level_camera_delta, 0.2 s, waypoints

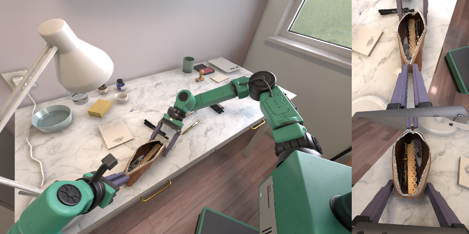R -33 525 370, -46 62 -64, -81 0 58, 70. L -126 479 223, 22 77 60, 88 12 -47, 9. Camera 539, 5 68 73, 100 -8 0

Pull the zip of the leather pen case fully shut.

R502501504498498501500 L498510498498500501491
